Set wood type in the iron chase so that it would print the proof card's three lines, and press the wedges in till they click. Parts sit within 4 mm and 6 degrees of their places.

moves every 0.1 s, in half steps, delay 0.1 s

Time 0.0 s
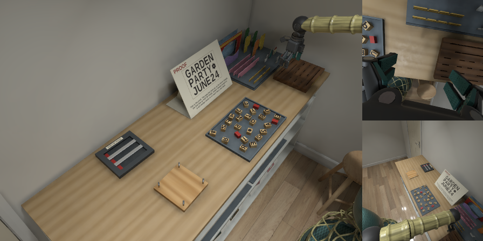C545 R656735599500600501574499567112e731643512

hold
R500496500
R500490500e500490500
R500480500e500480500
R499470497e500468500
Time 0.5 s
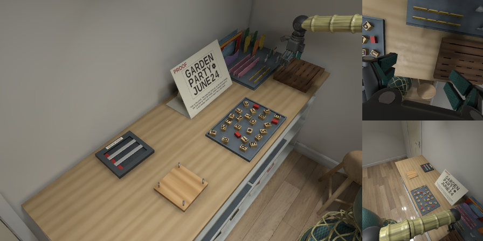C545 R656733599500600501574500567112e731643512

R499462497e500462500
R500454500e501458498
R500446500e501458498
R500450500e501458498
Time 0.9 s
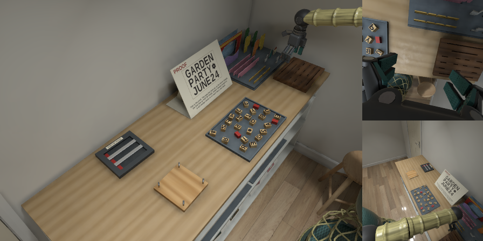C545 R656724599500600501574499567112e731635512

R501458498e500458500
R501462498e500458500
R500460500e500458500
R500456500e500458500
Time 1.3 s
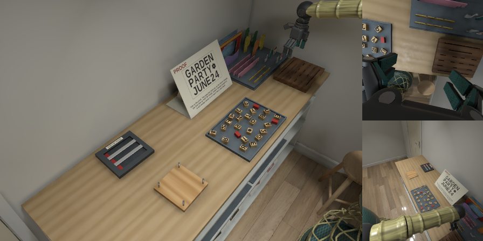C545 R656715599500600501574499567112e731626512

R498456499e500458500
R498458499e500458500
R501458498e500458500
R501460498e500458500
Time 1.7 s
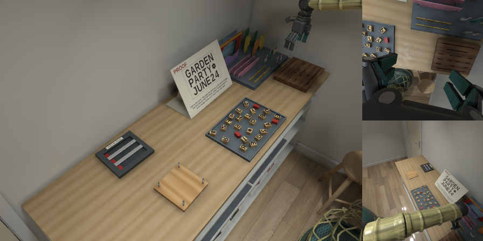C545 R656705599500600501574499567112e731616512

R500458500e500458500
R500456500e500458500
R500456500e500458500
R501458498e500458500
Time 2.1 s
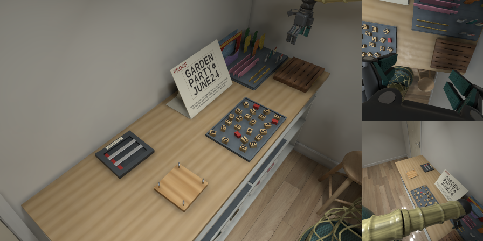C545 R656696599500600501574499567112e731607512

R499460497e500458500
R498458499e500458500
R500456500e500458500
R500458500e500458500
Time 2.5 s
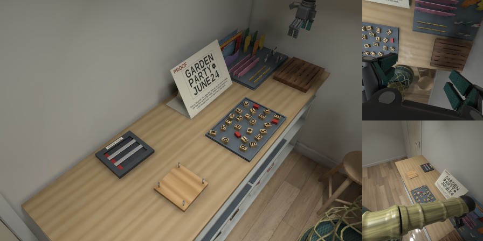C545 R656688599500600501574499567112e731598512

R501458498e500458500
R500458500e500458500
R500462500e499460502
R498472499e499462504
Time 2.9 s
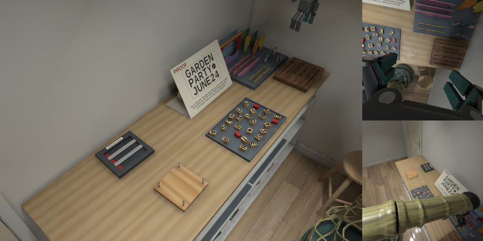C545 R656678599500600501574499567112e731589512

R499482497e499474502
Re500488500
R500496500
hold
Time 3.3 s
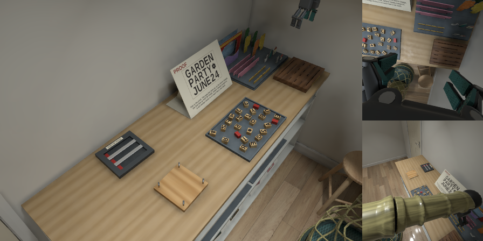C545 R656675599500600501574499567112e731583512

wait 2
B500500501
B500500505
B500500512
B500500519
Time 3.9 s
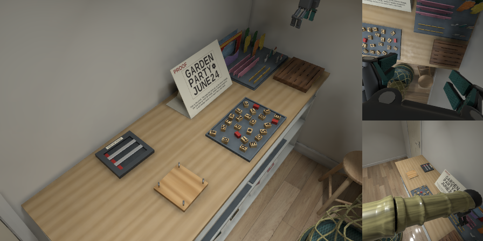C545 R655675599500600501574500567112e731583512

B500500526
R497500497 B500500533
R497500497 B500500540
B500500546
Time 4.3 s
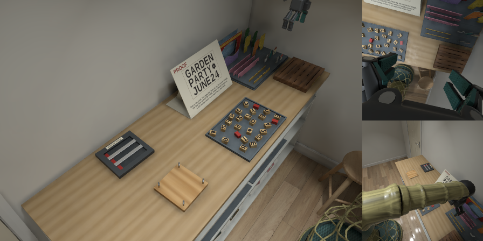C545 R640675591500600501569500573112e722583511

R496498499 B500500552
B500500557
B500500562
R499500497 B500500567
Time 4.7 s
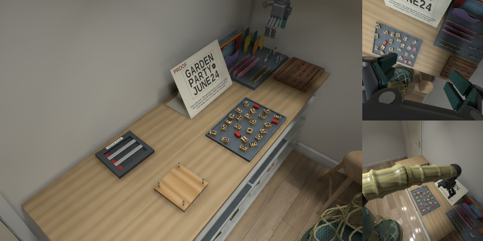C545 R612675572500600501557500582112e705583505

B500500572
R500498496 B500500575
B500500578
B500500581
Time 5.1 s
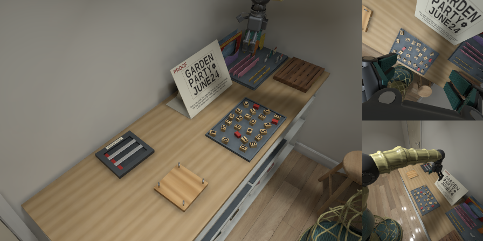C545 R578675539500600501538500592112e683583494

B500500583
R499500497 B500500583
B500500584
B500500585
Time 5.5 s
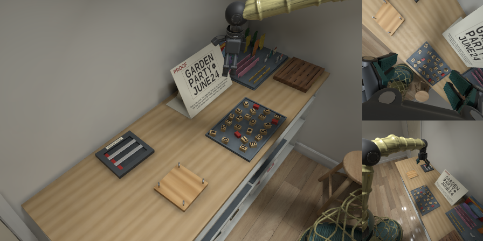C545 R552675500500600501517499598112e662583475

B500500584
B500500582
B500500581
B500500579
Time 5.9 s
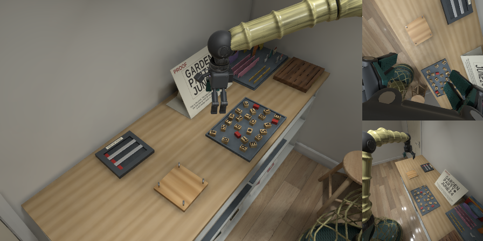C545 R531675440500600501489499599112e646584451

B500500576
R502498501 B500500572
B500500568
B500500563
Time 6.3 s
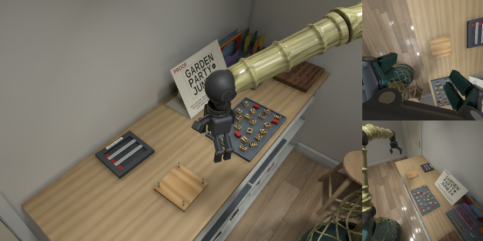C545 R528675390500600501466499594112e636583427

B500500558
B500500553
R499500502 B500500548
B500500541
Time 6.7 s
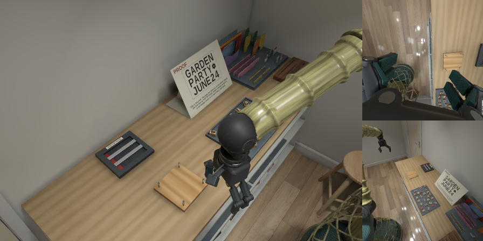C545 R533675351499600501450499587112e633583407

R501498503 B500500535
R501498503 B500500528
B500500521
R499500502 B500500514
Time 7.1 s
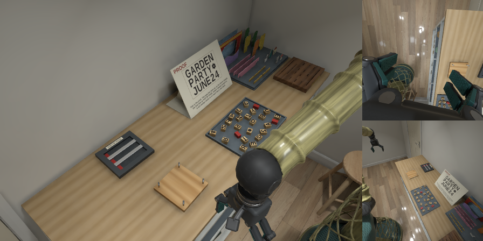C545 R539675328499600500441499581112e633583394

R499500504
B502500501
B506500500
B510500499
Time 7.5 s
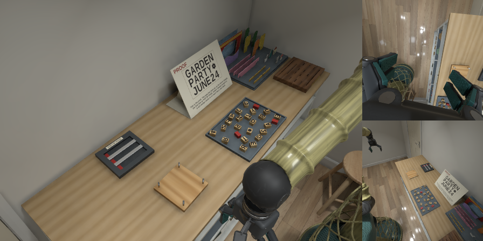C545 R541675323499600500439499579112e633583391

B515500499
B521500499
B526500499
B530500498
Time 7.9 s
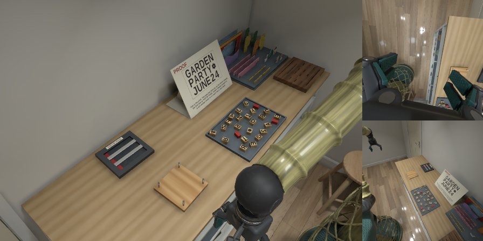C545 R536675319499600500439499579112e628583388

B535500498
B539500498
B543500498
B547500498
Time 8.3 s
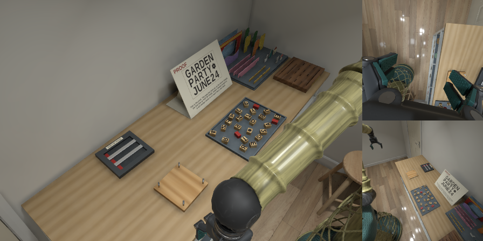C545 R524675312499600500439499580112e616583379

B551500498
B555500498
B557500498
B560500498
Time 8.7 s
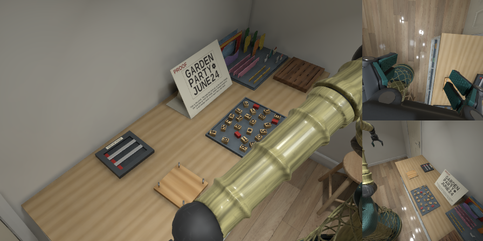C545 R506675300499600500440499580112e598583367

B562500498
B564500497
B566500497
B567500497
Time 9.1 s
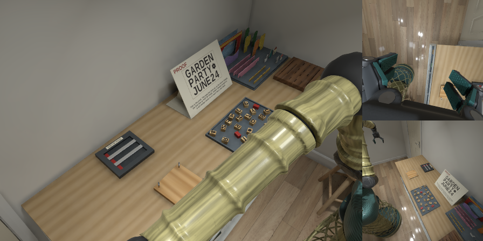C545 R484675285499600500440499580112e577583352

B567500497
B568500497
R502498501 B568500497
B567500497
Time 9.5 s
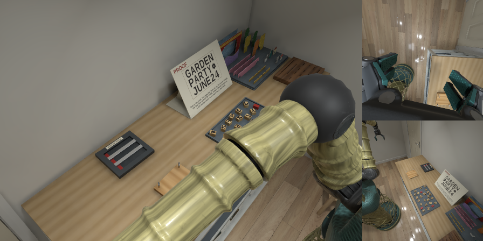C545 R460675269499600500441499581112e553583335

B566500498
B565500498
B564500497
B562500497
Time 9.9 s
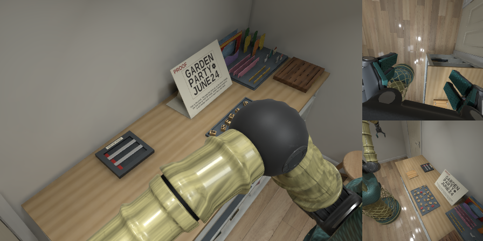C545 R436675254499600500442499581112e530583319

B560500498
B557500498
B553500498
B550500498
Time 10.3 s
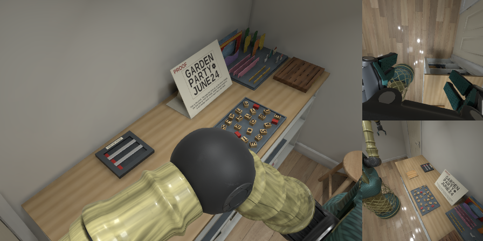C545 R414675240499600500442499582112e509583305

B547500498
B543500498
B539500498
B534500499
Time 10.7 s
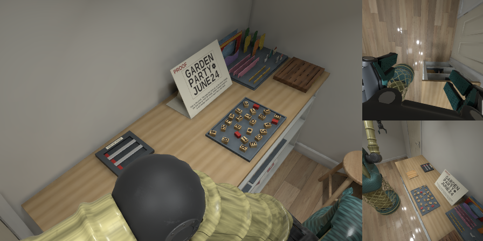C545 R397675229499600500443499582112e492583294

B530500499
B525500499
B520500499
B515500500
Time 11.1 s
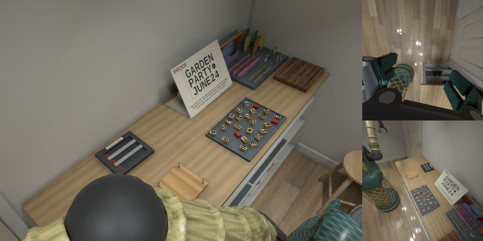C545 R386675222499600500443499582112e481583286

B510500500
hold
B501500498
B501500493
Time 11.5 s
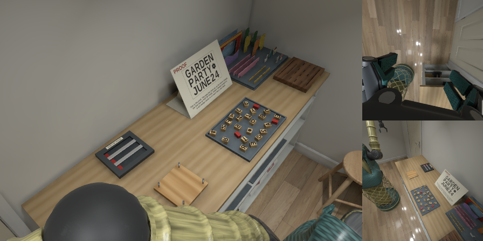C545 R382675220500600500443499582112e477583284

B501500485
B500500477
R499500504 B501500470
B502500462
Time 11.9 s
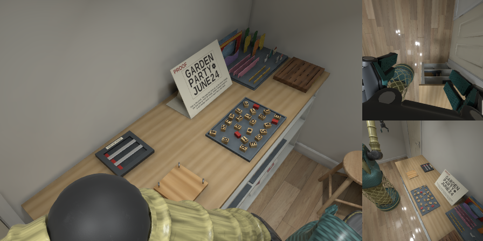C545 R379675229499600501447499585112e477583289

B502500455
R499500502 B502500449
R501500503 B502500443
B503500438
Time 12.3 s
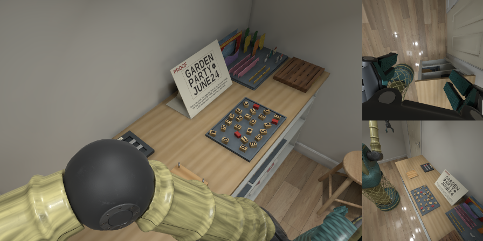C545 R372675257499600500458499591112e478583303

B503500433
R500500500 B503500428
B504499425
R503498503 B504499422
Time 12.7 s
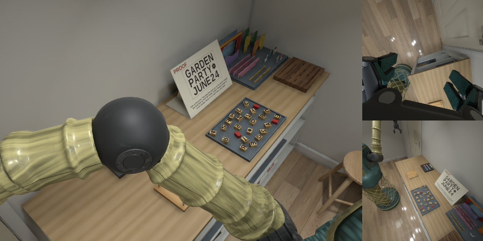C545 R370675301500600500477499597112e482583325

B504499419
B504499417
B504499416
B504499416
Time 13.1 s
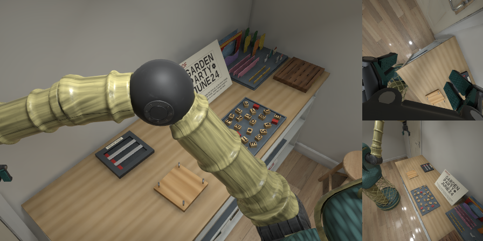C545 R379675354500600500501500600112e494583350

B504499417
B503499417
B503499419
B504499421
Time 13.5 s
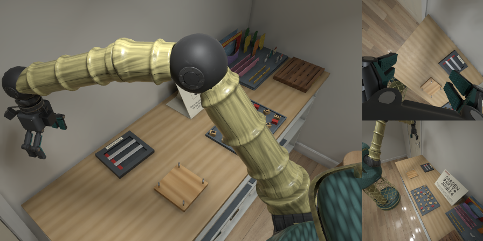C545 R401675404500600500526500596112e512583371

B504499424
B503499428
R499498497 B503499433
B503499438
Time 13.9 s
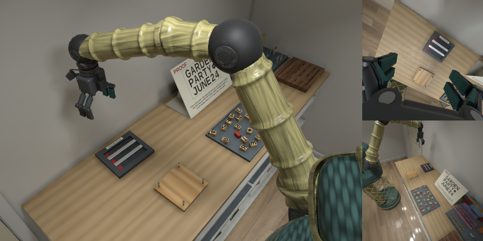C545 R432675444500600500548500588112e532583387

B502499443
B502499448
R499500497 B502499454
B501499461
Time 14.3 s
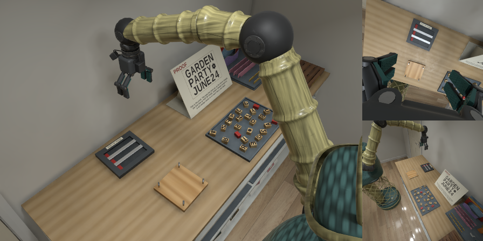C545 R458675466500600500561500579112e550583395

R497500497 B501499469
B501499476
B500499483
R494500498 B500499490
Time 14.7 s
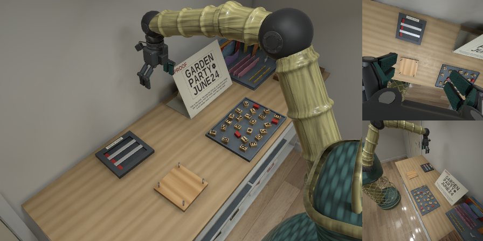C545 R479675480500600501570500572112e560583398

hold
hold
hold
hold
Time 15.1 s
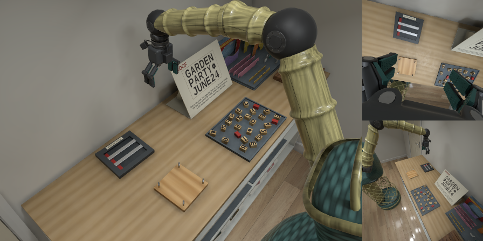C545 R482675482500600501571500570112e561583399

hold
R504500500500500500460 B500500500
R513500501502500501460
R535504505503500503460
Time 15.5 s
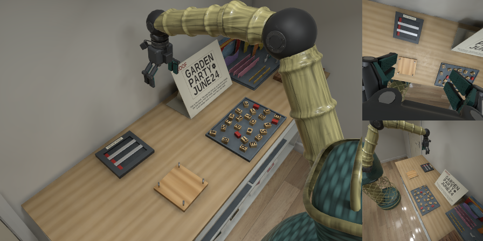C545 R482675482500600501571499570112e562583398

R559510509505502504460
R582518511507502505461
R594528512506502507500
R600538514508502507500
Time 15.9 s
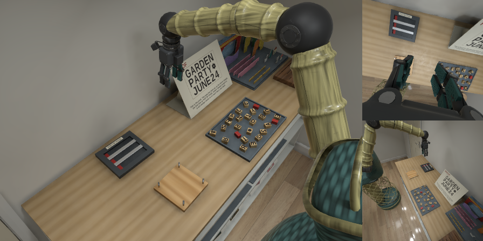C545 R494678483497600504572499570045e570579397

R602546515509502506500
R602554515509504506500
R600558514508504507500
R602564515508502507500
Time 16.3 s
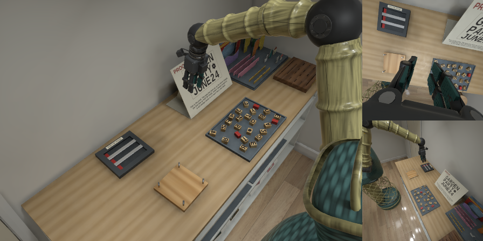C545 R516688487492599510573499568038e585575397

R604572516509502506500
R602576515509502506500
R600582514509502506500
R602586515509504506500
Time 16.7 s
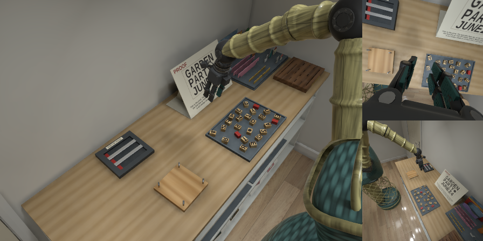C545 R539703490487598516574499567038e599575402

R604590516509504506500
R602596513508502507500
R602600513508502507500
R602604515508504507500
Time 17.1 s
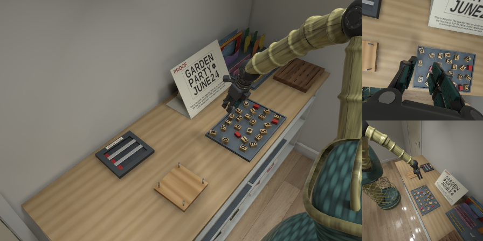C545 R558720493483596522576499565038e613580411

R600606514509504506500
R596604513507502505500
R590598513507502505500
R580590511507502505500
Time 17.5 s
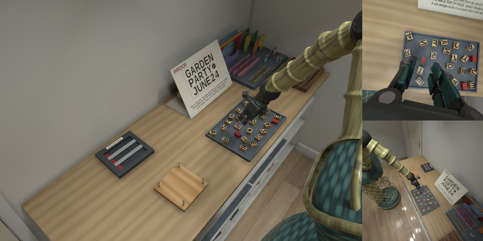C545 R582746496477593527577500564038e628592424

R567580510507502505500
R553564508506502502500
R542548504504502501500
R527532502
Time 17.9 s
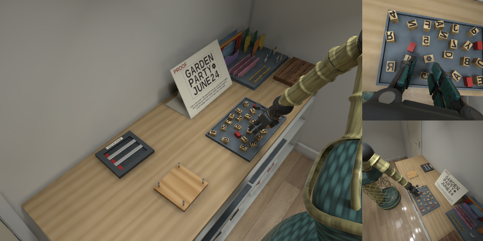C545 R597764498474591531578500563038e642605433

R519522501502502501500
R511510500
R503504499
hold
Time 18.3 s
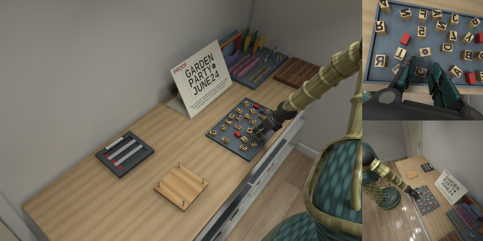C545 R602769499474591533578500562038e647610435

hold
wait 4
R499498497
hold
hold
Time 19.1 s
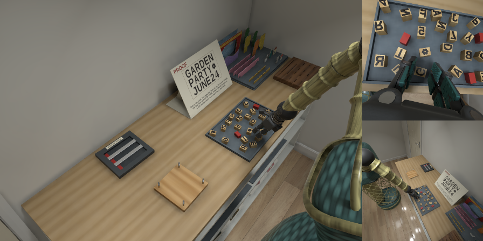C545 R602769499474591533578500562038e646610436

R497512501
R497524501502498501500
R499528502
R500524500
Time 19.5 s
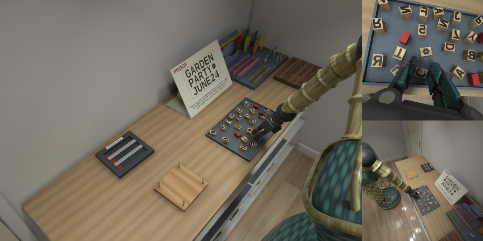C545 R602772499474591533578500563038e646612437

R499514497
R499506497500500500485
R498500499
R500500500
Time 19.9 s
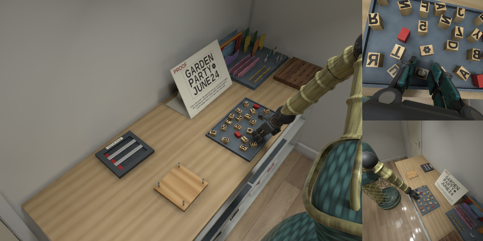C545 R602776499473591533578500563038e646615439

R500500500
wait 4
R498490499
R498478499
R498460499
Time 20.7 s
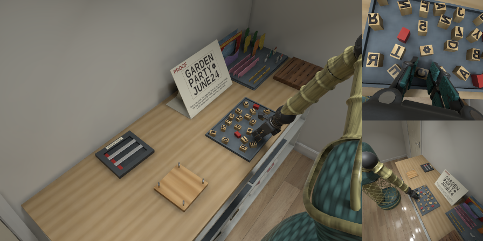C545 R602775499473591533578500563031e646615439

R494448498
R475450497499494497500
R451462498498486495500
R416480499497478492500
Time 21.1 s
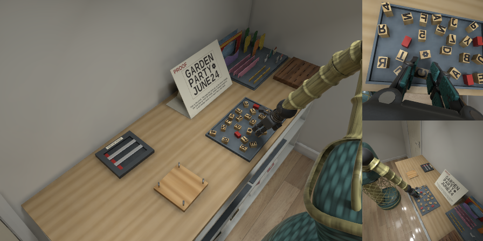C545 R600766499473591533577500564031e646608434

R387492497497470492500
R368498496497464492500
R360498495497462492500
R360498493496460494500
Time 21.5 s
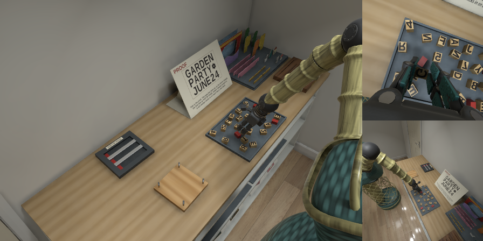C545 R577763499473593524561497579031e630606437

R359498492496460494500
R360498495497460497500
R360500495496460499500
R362498494496460499500
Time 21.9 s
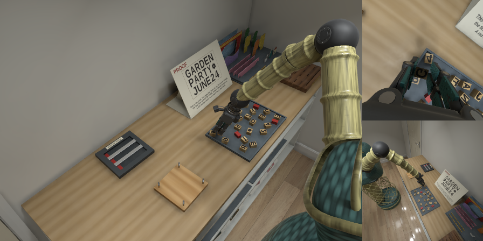C545 R547763498473595513535497594031e614611443

R364498495496458499500
R364498495497458501500
R364498495497460503500
R366496495496460505500
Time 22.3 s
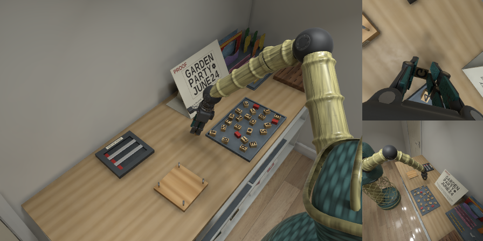C545 R516764497473596502505500600031e602622450

R366496495496460505500
R366498495498460506500
R366498495497460507500
R370498497496462509500
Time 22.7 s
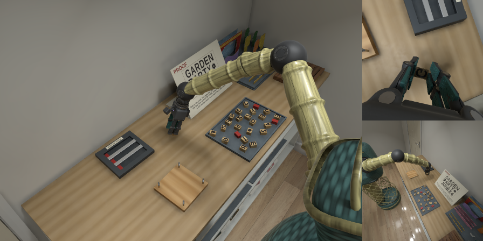C545 R487763496472596490474503597031e588637456

R373498498496462509500
R380500499498464510500
R388502500498468510500
R401506499498472510500
